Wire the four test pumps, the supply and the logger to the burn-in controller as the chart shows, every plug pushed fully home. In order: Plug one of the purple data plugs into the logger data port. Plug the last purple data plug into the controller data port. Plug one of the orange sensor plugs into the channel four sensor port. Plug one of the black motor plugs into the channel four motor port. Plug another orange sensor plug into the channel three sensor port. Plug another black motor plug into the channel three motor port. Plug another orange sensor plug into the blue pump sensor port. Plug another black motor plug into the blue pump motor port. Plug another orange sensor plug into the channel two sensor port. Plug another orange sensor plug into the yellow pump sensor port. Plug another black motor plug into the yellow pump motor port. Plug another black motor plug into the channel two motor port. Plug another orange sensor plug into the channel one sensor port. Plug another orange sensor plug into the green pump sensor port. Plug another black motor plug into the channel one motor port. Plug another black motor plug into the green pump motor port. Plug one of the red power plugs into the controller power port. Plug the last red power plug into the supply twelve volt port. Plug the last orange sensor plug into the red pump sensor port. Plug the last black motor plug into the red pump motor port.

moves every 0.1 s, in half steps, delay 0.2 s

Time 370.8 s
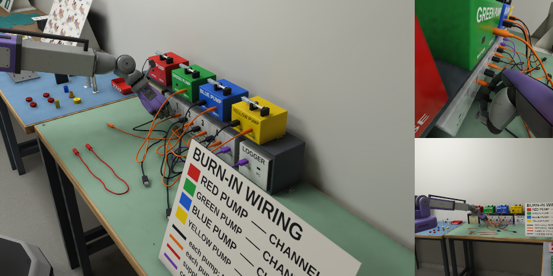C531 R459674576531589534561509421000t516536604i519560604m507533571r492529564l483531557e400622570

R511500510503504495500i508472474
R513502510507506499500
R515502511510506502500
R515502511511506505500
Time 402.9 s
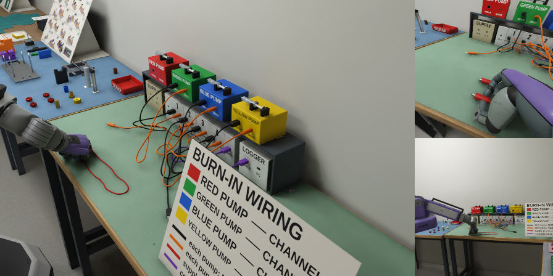C531 R386688532475589537583500556000t519534603i519558603m506536586r491531578l481532570e356633500

Rm501498496r500499496l502500496
Ri501492496m501499496r500499496l501500496
Rm500499496r500499496l501499496
Rm500499496r500499496l500499496
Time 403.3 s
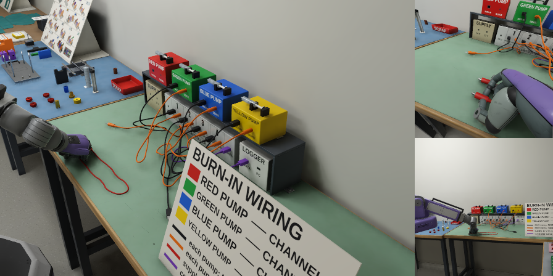C531 R386688532475589537583500556000t520536603i521558603m507533580r492530573l483531564e356633500

Rm500499496r500499496
Rm500499496r500499496l500500498
R502502501m500500496r500500496l501501498
R506484505
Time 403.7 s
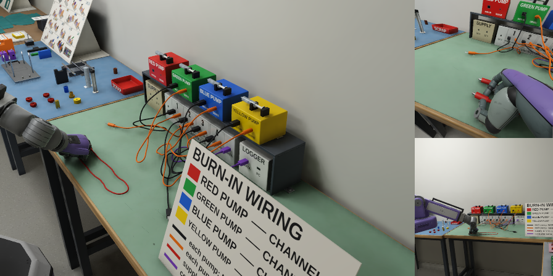C531 R386687532475589537583500556000t520536603i519558603m507532575r492528568l483530559e356633500

R516462514500502500500
R539446534500506500500t499506496m500501498r500500497
R561446555501514498500t500503498i501495498m500500498
R575452572501524498500t500502498i501496498m500500499l500500501
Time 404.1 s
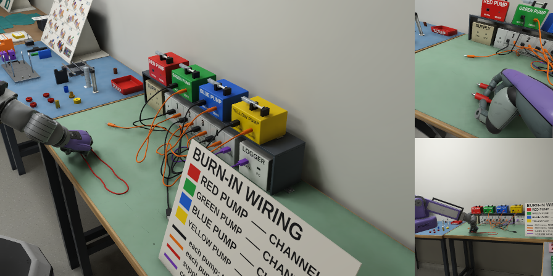C531 R388683534475589537583500556000t519536604i519558603m507532572r492529566l484531557e357630501

R573458576502532496500t500503498i501495498r500501498
R565466574502538496500t500504497i501494496l500500501
R555474567504542495500t500505497i501493496
R549480565503544495500t500506496i502492495
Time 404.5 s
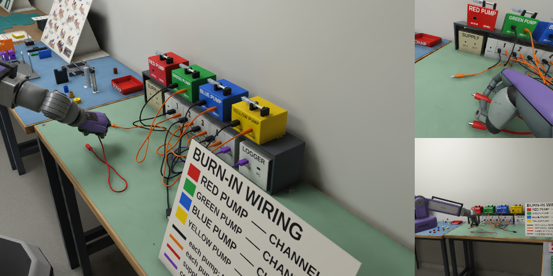C531 R402674548482590541591500541000t519536604i519559604m507532570r492529564l483531557e363622513

R546484559503544495500t500507496i502491495
R541488554501544494500l501500500
R539490549501544494500t500507495
R536490545501544494500m500500499
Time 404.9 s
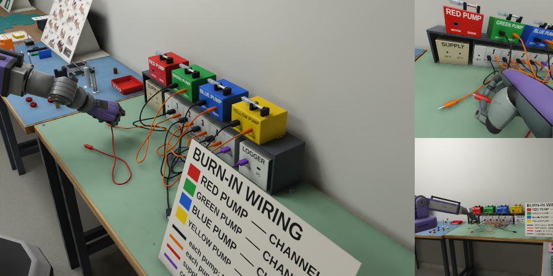C531 R412670560496589545599497513000t519536604i520558604m507532570r492529564l483531557e364620527

R534492540501544494500
R531494537500544496500
R529496533500542496500
R528498531500542496500
